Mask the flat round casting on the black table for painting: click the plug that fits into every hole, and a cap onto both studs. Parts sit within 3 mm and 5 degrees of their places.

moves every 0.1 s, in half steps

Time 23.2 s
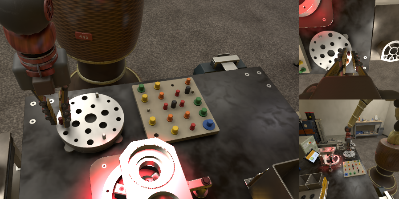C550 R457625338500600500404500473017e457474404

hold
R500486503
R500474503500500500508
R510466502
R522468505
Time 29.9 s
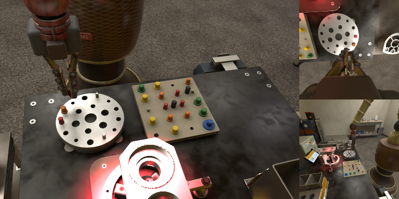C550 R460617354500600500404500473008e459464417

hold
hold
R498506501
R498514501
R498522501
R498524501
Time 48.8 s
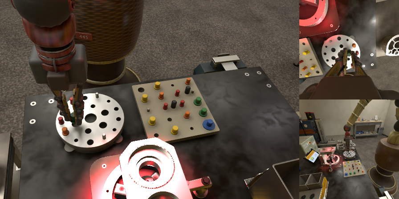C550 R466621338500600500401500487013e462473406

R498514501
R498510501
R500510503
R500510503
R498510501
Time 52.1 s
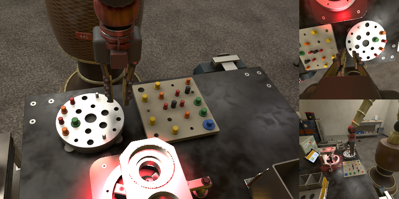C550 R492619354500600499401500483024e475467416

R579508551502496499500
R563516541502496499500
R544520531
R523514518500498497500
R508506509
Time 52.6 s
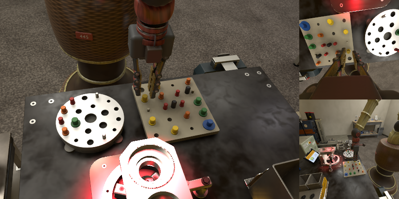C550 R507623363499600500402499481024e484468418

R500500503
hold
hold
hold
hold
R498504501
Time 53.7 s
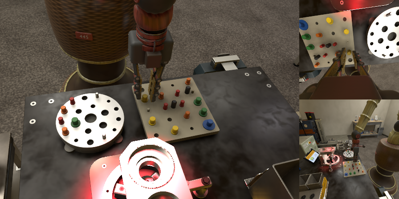C550 R507626363500600500402500480024e484470416

R498514504
R498510501500500500476
R498504501
R498500501
hold
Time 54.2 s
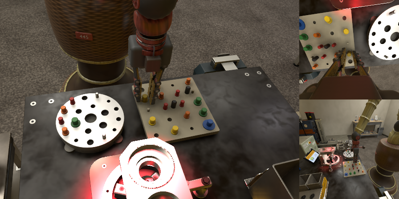C550 R507629363500600500402500480021e485472415

hold
hold
hold
hold
hold
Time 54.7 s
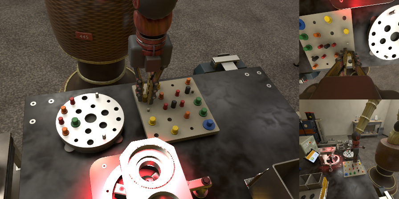C550 R507629363500600500402500480013e485472415

R498478501
R498456501
R494434500
R485430497
R460444487500498500500
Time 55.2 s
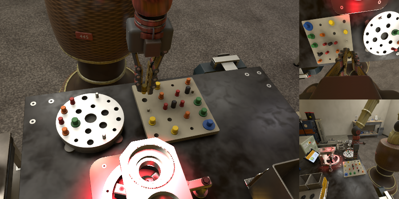C550 R505617362501600499402500480013e482466420

R437464478501496502500
R415484470501496502500
R406492466500496500500
R402498467498496501500
R402498467498496501500
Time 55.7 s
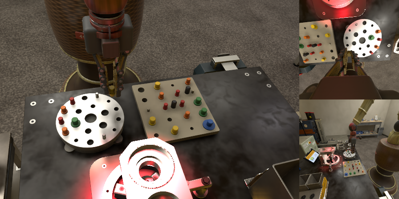C550 R484614354501600500403501477013e471464419

R406500466500496503500
R413502468500496503500
R430506476
R450508484498498501500
R472506492498498501500
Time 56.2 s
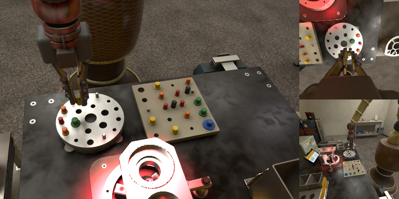C550 R466616348501600500403501474012e462466414

R487502498
hold
hold
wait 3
R498506501
R500514503
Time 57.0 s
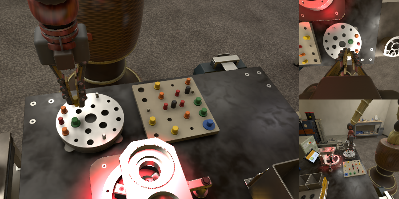C550 R465617348500600500403500474012e462467413

R500522503
R498524501
R498520501
R498516501
R498510501
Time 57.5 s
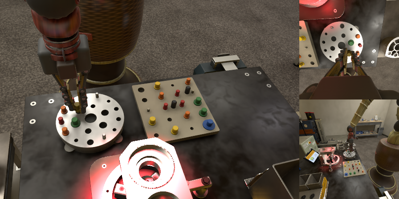C550 R466623347500600500403500474012e462470410

R500510503
R498508501
R498510501
R498508501
R498508504
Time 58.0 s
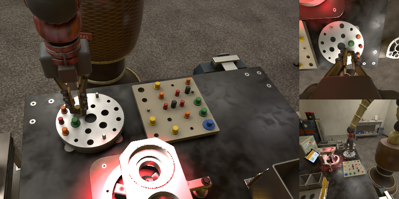C550 R466625347500600500403500474012e462472408

hold
hold
R497500503
R497494503
R497492503
hold
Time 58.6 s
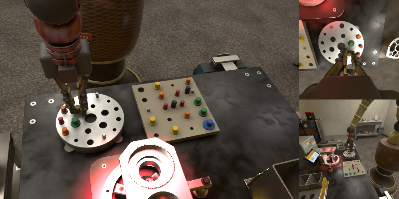C550 R466625347500600500403500474012e462472409

hold
R498492501500498500510
R498494501500498500508
hold
hold
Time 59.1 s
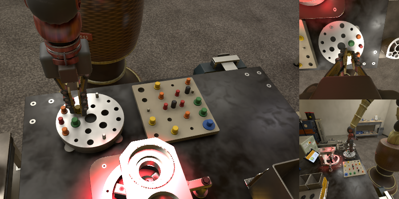C550 R466625347500600500404500473015e462472409

hold
hold
hold
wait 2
R498486504500500500504
R500474503
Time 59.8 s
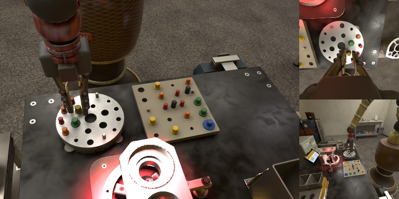C550 R466624348500600500404500473021e462471409

R508466501500502500500
R524468501
R553478497500504500500
R578488497500504500500
R595496495500506500500
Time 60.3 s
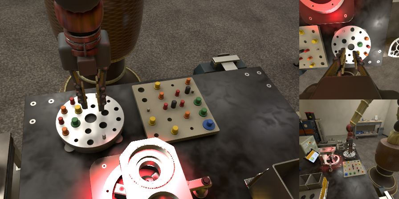C550 R478619347499600500403499476025e467468412

R598498496499506498500
R600498497499506498500
R598496496500506497500
R597500497500506497500
R588508496500506497500
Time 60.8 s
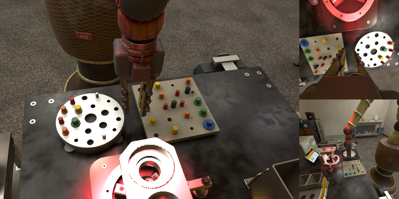C550 R503619345499600500402499481025e480471410

R570514499
R550518500499504498500
R527514501
R511506501
hold
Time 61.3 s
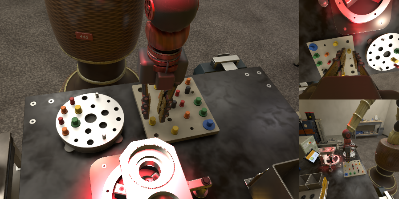C550 R512623344500600500401500484025e486475408

hold
hold
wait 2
R498506501
R496512501
R497512503
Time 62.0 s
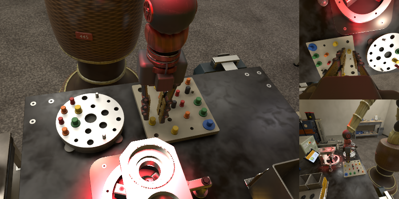C550 R512625344500600500401500484025e487476408

R498506501
R498506501
R498510501
R498512501
R500510503500500500476
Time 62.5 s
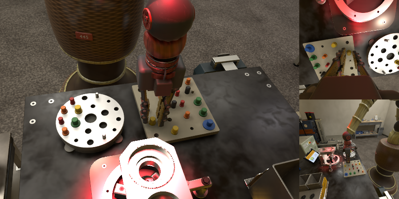C550 R512628344500600500401500484025e487478406

R498504501
R498500501
R498498501
hold
hold
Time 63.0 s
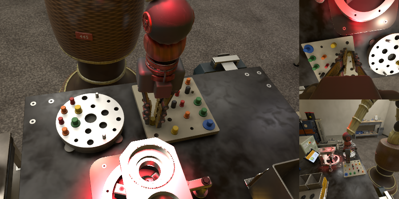C550 R512629344500600500401500484013e487479406

hold
hold
R498478501
R497456503
R493434504
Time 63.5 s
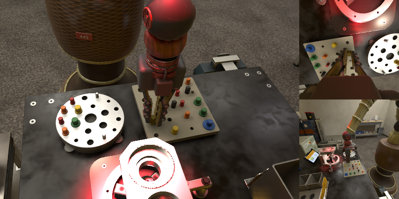C550 R512627344500600500401500484012e487477407

R481430508
R455442515502504499500
R428464524503506500500
R408484530500506500500
R399494533500506500500
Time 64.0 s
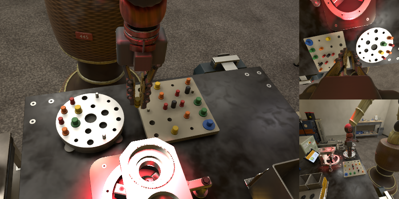C550 R502615348501600500401501486012e478467415

R396496535501506502500
R398498534501506502500
R401498531500506503500
R408502530500506503500
R425506526
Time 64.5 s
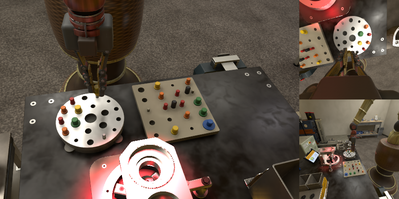C550 R475615356501600500400501492012e466463419

R446508519501504502500
R469506510
R487502503
R497500503
hold
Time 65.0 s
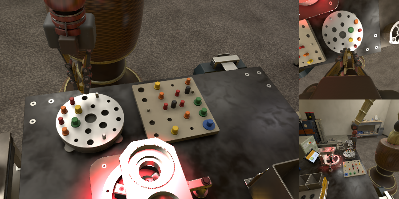C550 R467617359500600500400500494012e462463419

hold
hold
R498496501
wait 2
R498504501
R498514501
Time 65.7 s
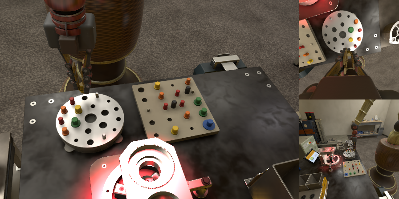C550 R467617359500600500400500494012e462463419

R498522501
R498524501
R500520503
R500516503
R500510503
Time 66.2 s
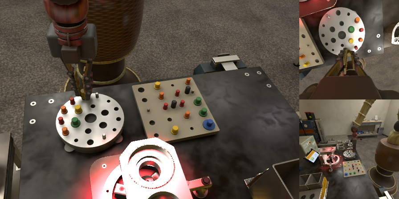C550 R467623359500600501400500494012e463467416

R498510501
R498510501
R498510501
R498506501
R498506501
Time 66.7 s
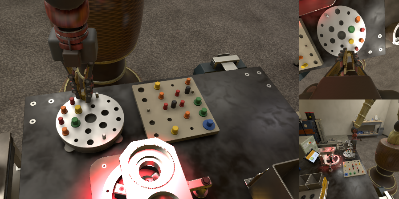C550 R467625359500600500400500494012e463468414

R498508501
R498506501
R498500501
R498494501
R498492501
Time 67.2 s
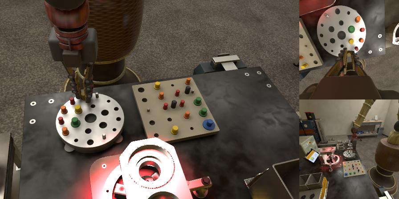C550 R467625359500600501400500494012e463468414

hold
hold
R498492501498502501510
R498494501498502501508
hold
hold
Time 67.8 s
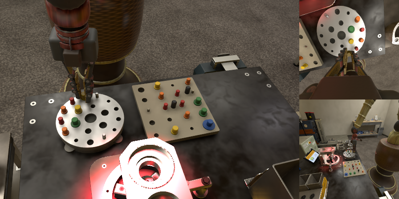C550 R467625359500600500400500494015e463468415

hold
hold
hold
hold
R498486504
R500474503500500500504
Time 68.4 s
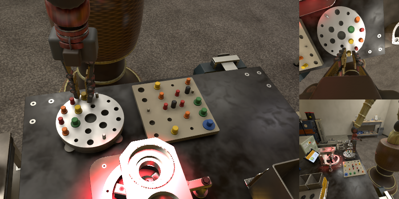C550 R467624359500600500400500494021e463467415

R507466502500504500500
R521468503500510500500
R548478504502520499500
R574490503502530499500
R592496504500536500500
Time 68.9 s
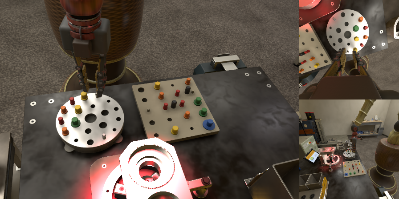C550 R476619359500600500400500507025e467464418

R596498505499538498500
R597496507499538498500
R596496505500538497500
R598496504500538497500
R598498504500538497500
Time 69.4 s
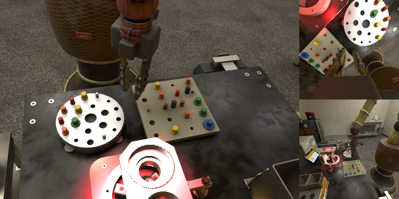C550 R501619360499600500408499540025e480466419

R599496506499538498500
R599496506499538498500
R593502505500538497500
R586508503500538497500
R568516503500532497500
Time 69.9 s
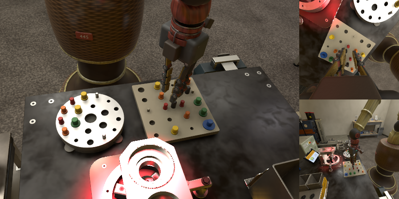C550 R525620360499600500427499568025e493470418

R548518504500526497500
R525514505500516497500
R511508504499508498500
hold
hold
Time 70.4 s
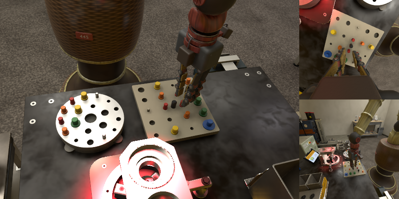C550 R533623360500600500436500577025e497474417

hold
hold
hold
R497504500
R496510501
R496510501
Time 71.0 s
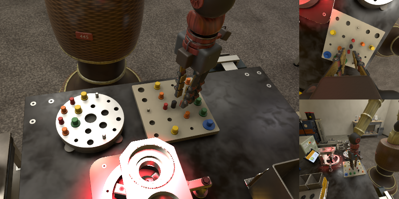C550 R532625360500600500436500577025e497475416

R498504501
R498506501
R500512503
R498514501
R498510501500502500476
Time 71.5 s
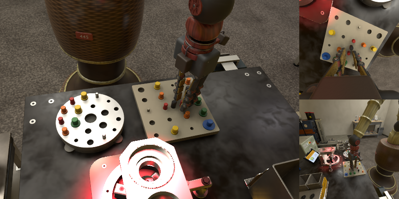C550 R533628360500600500436500577025e498477415

R498504501
hold
hold
hold
hold
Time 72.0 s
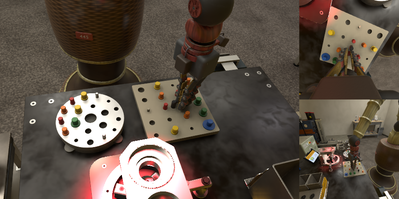C550 R533629360500600500437500578009e499477414

hold
hold
hold
R497478503
R497456503
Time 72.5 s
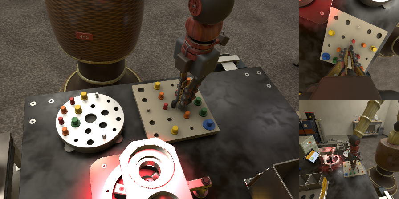C550 R532627360500600500437500578007e498477415

R494434500499496498500
R489430496500492500500
R469442485500484500500
R448464476501474502500
R432484466503466500500
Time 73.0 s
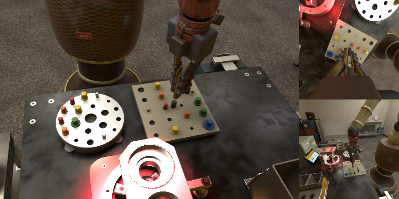C550 R525614357500600500427500568007e492469419

R425494461500464500500
R422496461498464501500
R422496464498464501500
R424496462498462501500
R422498461498462501500
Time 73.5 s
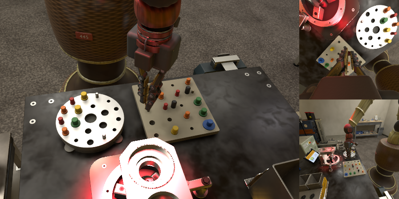C550 R506614346501600500409501541007e482469414

R422498461498462501500
R421496462498464501500
R422496464498464501500
R422496464500464503500
R422498464500462503500
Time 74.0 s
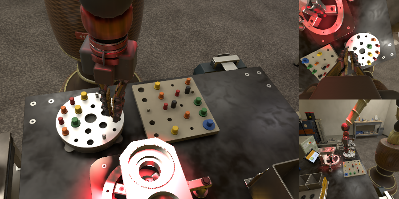C550 R486614336500600500400500509007e473470409

R422498461498462501500
R425498461498464501500
R432500466500466500500
R445506475500468500500
R462508483498474501500
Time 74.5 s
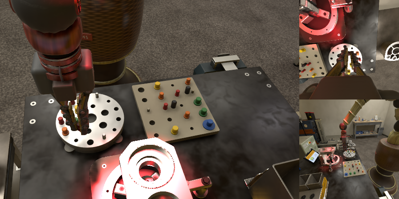C550 R470616328501600501402501479007e464474403

R477506491498484501500
R489500496498492501500
R496498501
hold
hold
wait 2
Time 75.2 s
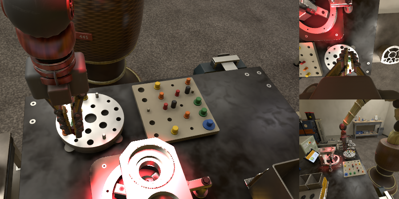C550 R468617327500600500404500474007e463475402

R498504501
R498514501
R498522501
R497524503
R497520503
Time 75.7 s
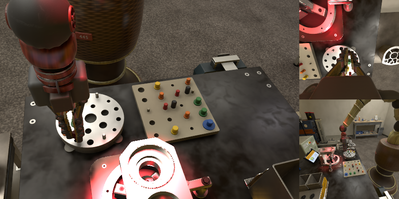C550 R468622327500600500404500474007e463478400

R498514501
R498510501
R498510501
R498510501
R498510501
